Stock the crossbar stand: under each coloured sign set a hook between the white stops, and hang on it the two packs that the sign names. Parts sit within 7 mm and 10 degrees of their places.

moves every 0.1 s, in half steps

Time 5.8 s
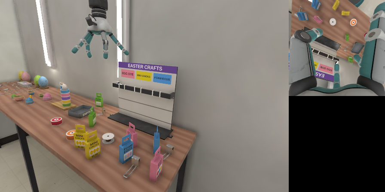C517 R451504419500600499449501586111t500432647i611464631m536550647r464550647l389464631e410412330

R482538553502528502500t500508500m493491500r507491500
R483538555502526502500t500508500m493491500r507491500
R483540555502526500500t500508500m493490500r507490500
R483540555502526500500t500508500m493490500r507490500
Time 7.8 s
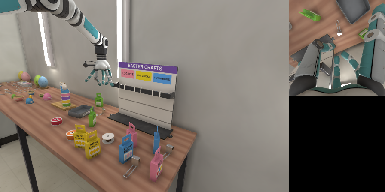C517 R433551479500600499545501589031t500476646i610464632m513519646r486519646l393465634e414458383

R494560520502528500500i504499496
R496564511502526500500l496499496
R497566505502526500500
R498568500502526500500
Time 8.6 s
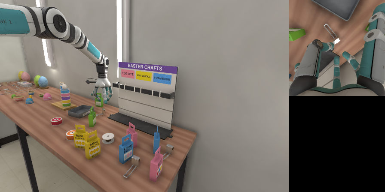C517 R432580482500600500576501565035t500474647i610464631m515520646r485521646l387463629e414478389

R499540496500516500500
R500526498500510500500
R500516498502506500500
R499510496502504500500
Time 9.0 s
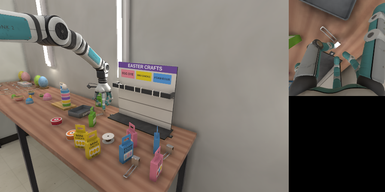C517 R432587482500600500582500558035t500474647i610464631m515520646r484521646l387463629e414483390

hold
R501500496500502500500
hold
hold
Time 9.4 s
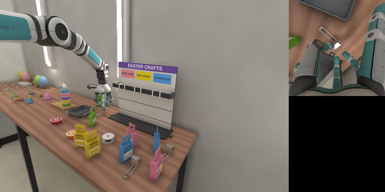C517 R432588482500600500583500556035t500474647i610464631m515520646r484521646l387463629e414484390

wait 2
R499496496
R499494494
R500494492
hold
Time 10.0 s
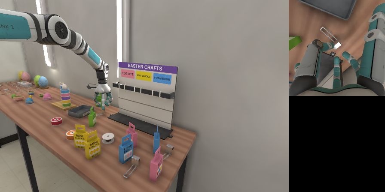C517 R432587482500600500583500556035t500474647i610464631m515520646r484521646l387463629e414483390

hold
hold
R499508496
R499520496t500502500i502499498m499499500r501499500
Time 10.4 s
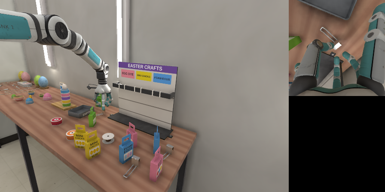C517 R432589481500600500583500556035t500474647i610464631m515520646r485521646l387463629e414483390

R500532498500498500500t500505500m497496500r503497500
R500534498t500505500
R499528496t500505500m497496500r503496500
R499516496t500505500m497496500r503496500
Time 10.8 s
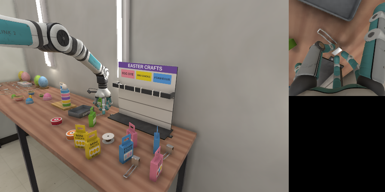C517 R432596482500600500582500557025t500480647i611464631m512517647r487517647l387463629e414489391

Rt500505500m497496500r503496500
R499500496t500505500m497496500r503496500
Rt500505500m497496500r503496500
Rt500502500m497496500r503496500
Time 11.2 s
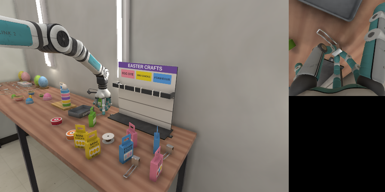C517 R432596482500600500582500557016t500485647i611464631m509513647r490514647l387463629e414490391

Rt500500499m497495500r500500499
Rt500506497m498496498r503495497l501501501
Rt500515492i499500501m494492493r507490493l504501503
Rt500522487i496501503m490487489r510485490l506502505
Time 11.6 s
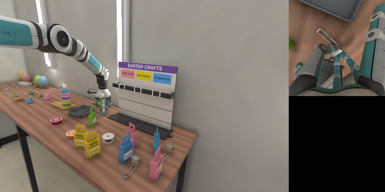C517 R432596482500600500582500557013t500486647i610464632m507511647r491513646l389464631e414490391

Rt500522486i494502505m490485488r511484489l506502505
Ri493502506m491484488r510484489l506502505
R502494498i494502505l506502505
R502484498i494502505l506502505
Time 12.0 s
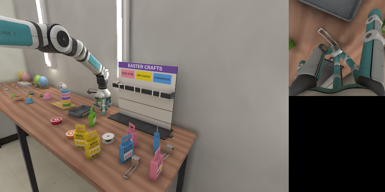C517 R432596482500600500582500557011t500487646i603466638m506511646r492513646l396466636e414490391

R501468496m492484489l506502504
R499442496502498500500l506502504
R499416496502496500500l506502504
R499398496502494498500r509484490l507502504
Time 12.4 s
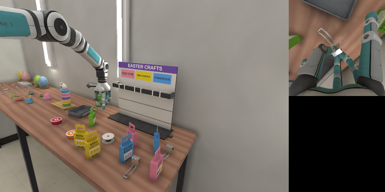C517 R432583482500600501581499559011t500487646i600467640m506511646r492513646l403468641e414480389

R499390496502492498500
R500388498502492500500
R501386496500492500500m493483489l503501502
R503388495500492498500l503501501
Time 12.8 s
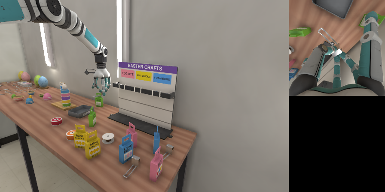C517 R432559482501600502577498563011t500487646i600467640m507511646r492512646l408470644e413465385

R505388493502492498500
R517396484502492500500
R535408470502492500500m493483489l501501500
R556434456502492498500
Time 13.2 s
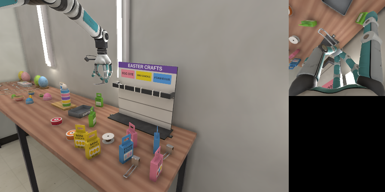C517 R437539478502600504573496568011t500487646i600467640m507511646r492512646l411471645e414452379

R574456442502490498500
R585478435502490498500
R588490433502492498500
R588496433500494498500
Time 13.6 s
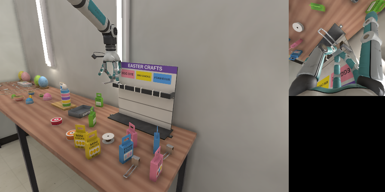C517 R455535465504600505568494573011t500487646i600467640m507511646r492512646l411471645e420442370

R588496433500494500500
R588496431502492500500m494482489r508484490
R588496431502492498500
R588496433502492498500
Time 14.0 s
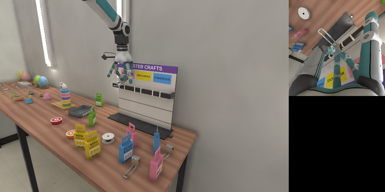C517 R474535451504600506564493576011t500487646i600467640m507511646r492512646l411471645e427436363

R588498433502492498500
R590496432502494498500
R588496433500494498500
R588496433500492498500
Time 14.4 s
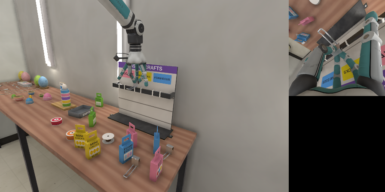C517 R493534437504600508560491580011t500487646i600467640m507511646r492512646l411471645e434434356

R588498433502492498500
R590502441502492498500
R586508452502492498500m495482489r507484490
R570516475502494498500
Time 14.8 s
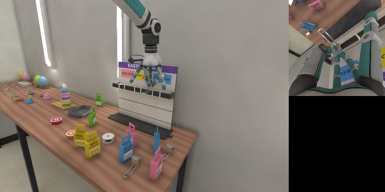C517 R510535427505599509555490583011t500487646i600467640m507511646r492512646l411471645e442436352

R548520494502496498500
R526516505
R511508506
R502502502500500498500
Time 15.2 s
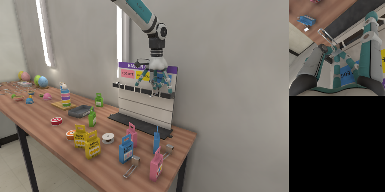C517 R517539428506599510554489584011t500487646i600467640m507511646r492512646l411471645e447441353

hold
hold
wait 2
Rr506483490
R500498498
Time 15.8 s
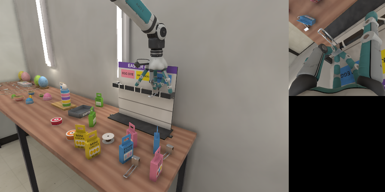C517 R517539428506599509553489584011t500487646i600467640m507511646r492512646l411471645e446441353

hold
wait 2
R500498498500502500500
R500498502500506502500
R503500504502508502500
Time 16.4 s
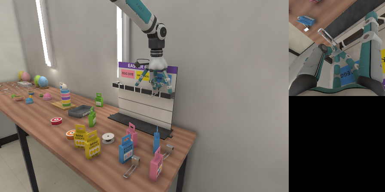C517 R517539428506599509555489583011t500487646i600467640m507511646r492512646l411471645e447441354

R505500505502510502500m496481489
R505500505
R504500507500504500500
R503502505
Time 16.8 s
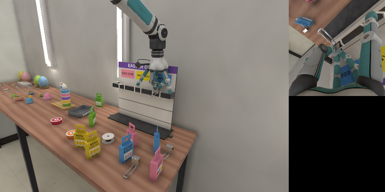C517 R518540430506599510559489580011t500487646i600467640m508511646r492512646l411471645e448443355

R505502505
R505504503
R502508502
R502510502
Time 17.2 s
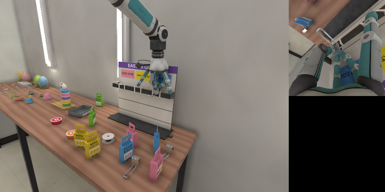C517 R519541431505599509560490580011t500487646i600467640m508511646r492512646l411471645e448445356

R502510502
R502508500
R500508500
R500510500
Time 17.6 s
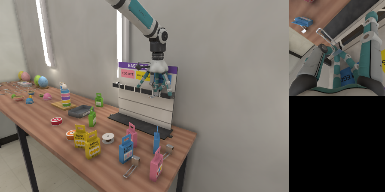C517 R519543431505599509560490580011t500487646i600467640m508511646r492512646l411471645e449446356

R500510498t500521486r505484490
R500510498
R499510496
R499510496t500511494m497490495r503491496
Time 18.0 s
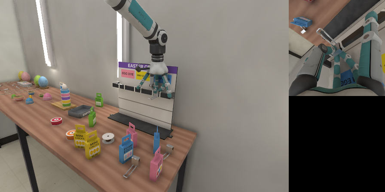C517 R519545431506599509560489580011t500487646i600467640m508511646r492512646l411471645e449446356

R499506496t500500501m500499500r500499500
R499504496t500499500m501500500r500501500
Rm501500499r500500499
Rt500499499m501500499r499500499
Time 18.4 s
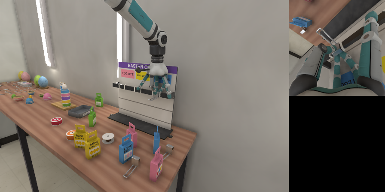C517 R519546431506599509560489580015t500485647i600467640m508513647r491514647l411471645e449446356

Rt500499499i501500499m501501499r499500499l498499499
Rt500495500m504503500r496503500l497499499
Rt500494500i507498494m505504500r496503500l489496494
Rt500496500i510497492m504503500r495503500l487496492
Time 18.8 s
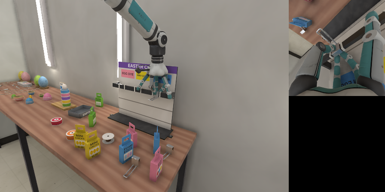C517 R519546431506599509559489580022t500481646i601467639m511515646r489516646l407470643e449446356

R499492496502500500500i510497492m501502500r498501500l487496492
R499482494505500497500i508498494r500500501l489496492
R494474489507500494500l492497494
R488468480507500494500i502499498r501499500l493497494
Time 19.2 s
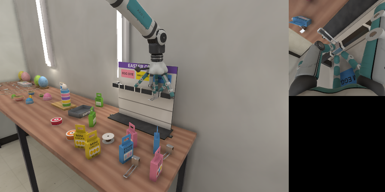C517 R518544430508599513559485579026t500480646i612464630m512517646r487517647l393465634e447442354

R478472464505500497500l494498495
R465480440t500503499i500499500m498497499r503497498l498500499
R457488421500506500500t500500501i502499498m500499501r501499500l498499498
R457496411498512502500t500501499m499499499r501498499l499500500
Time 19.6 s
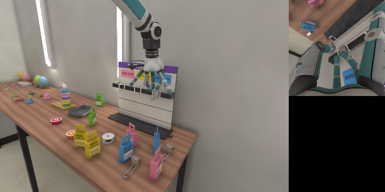C517 R512539419510598515560482578022t500481646i611464631m511516646r489515646l388464630e441431346

R470510414498522502500t500499501m501500501r499501501
R489524427498530502500i501500499
R502532442496534503500
R513536454496536503500
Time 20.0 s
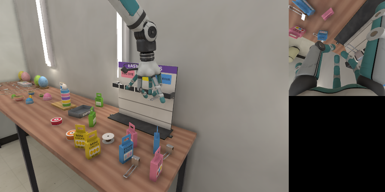C517 R509544403511599512575484564024t500480647i613463629m512516647r488516647l387464629e438425339

R517536462498536500500
R517536464498536500500
R517536464498538498500
R517538466500538498500
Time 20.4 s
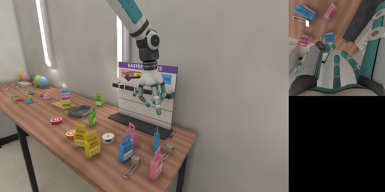C517 R513552395513599507590485542024t500480647i613463629m512516647r488516647l387464629e442428340

R517540472500536498500
R516540476500536498500
R512544481500536498500
R511544483500536498500
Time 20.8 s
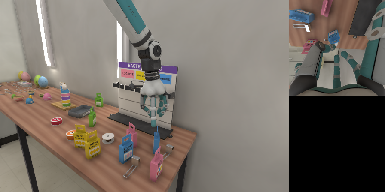C517 R516561390516599503597484516024t500480647i613463629m512516647r488516647l387464629e446432342

R510542488500532498500
R507534494502526498500
R504524497502518498500
R502512498500510498500
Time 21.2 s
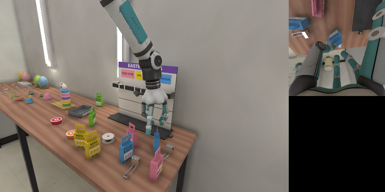C517 R518569389517599500599483497024t500480647i613463629m512516647r488516647l387464629e449436344

hold
R500500498
R500500498500500500500
hold
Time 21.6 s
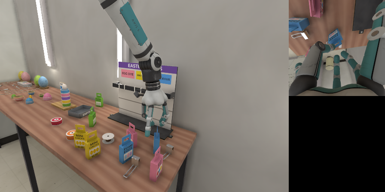C517 R518570389517598499598483495024t500480647i613463629m512516647r488516647l387464629e450437345

hold
hold
R499506496
R499514496t500502500m498498500r501498500
R502524498t500505500m496496500r503496500
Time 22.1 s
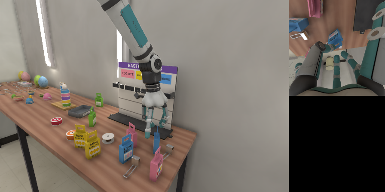C517 R518572389517598499598483495022t500481647i613463629m512515647r488516647l387464629e450438345

R504526497t500505500m496496500
R504520497t500505500m496495500r504495500
R502512498502502500500t500505500m496495500r504495500
Rt500505500m496495500r504495500
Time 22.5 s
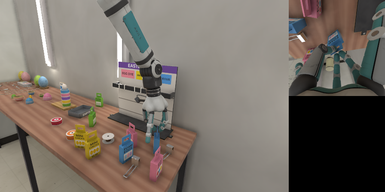C517 R519576389517598499598483494009t500487647i613463629m507510648r492510647l387464629e452440346

Rt500505500m496494499r504495499
Rt500505500m495493502r505494501
Rt500505500r505494501
Rt500502499m495495499
